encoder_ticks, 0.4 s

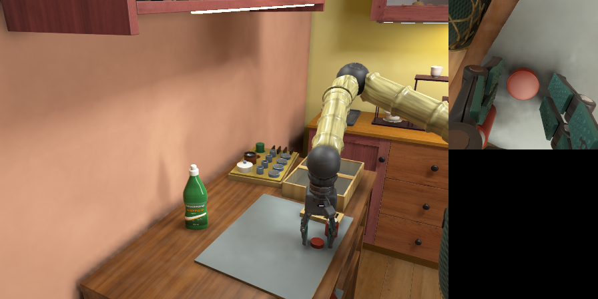R joints 106 20 76 126 99 74 -8, 485 95 788, -1 0 -100, 94 34 -1, 55. Torso joints 463. Camera 224 939 1408, 52 -77 -38, -83 -55 -2
3258,2274,2912,3477,3169,2894,1961,55,463

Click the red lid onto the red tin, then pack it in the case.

3258,2275,2913,3477,3169,2894,1961,28,463
